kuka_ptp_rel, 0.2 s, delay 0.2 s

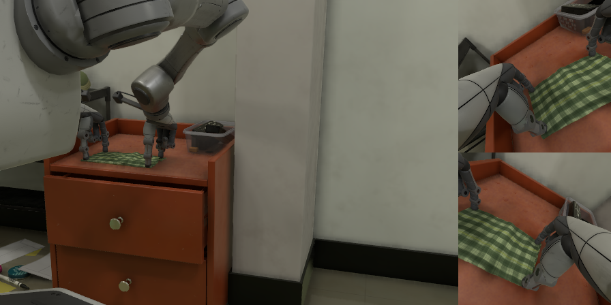R joints 96 5 -110 54 -100 34 -107, 672 207 416, -4 14 -99, 97 26 -1, 51, tips 11 5 134, 16 96 135, 7 47 80, -11 44 72. L joints 30 69 -52 112 32 -55 77, 628 373 416, 3 -14 -99, -98 -22 0, 47, tips 12 -8 134, 16 -95 135, 7 -47 80, -11 -43 71. Torso joints 295. Camera -393 -686 789, 82 51 -25, 53 -85 2

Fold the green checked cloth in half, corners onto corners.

R: PTP_REL {A1 0.09, A2 0.06, A3 -0.03, A4 0.17, A5 -0.11, A6 0.00, A7 0.20}
R: GRIP(0.0)
R: SET_thumb({thumb_x 1.3, thumb_y 13.9, thumb_z -4.2})
R: SET_index({index_x 1.2, index_y -13.0, index_z -4.1})
R: SET_middle({middle_x 0.0, middle_y 0.1, middle_z -1.2})
R: SET_ring({ring_x 0.0, ring_y 0.1, ring_z -1.3})
L: PTP_REL {A1 -0.01, A2 0.04, A3 0.03, A4 0.10, A5 -0.04, A6 -0.05, A7 0.04}
L: GRIP(0.0)
L: SET_thumb({thumb_x 2.8, thumb_y -19.8, thumb_z -5.2})
L: SET_index({index_x 1.6, index_y 20.2, index_z -6.0})
L: SET_middle({middle_x 0.0, middle_y -0.1, middle_z -1.8})
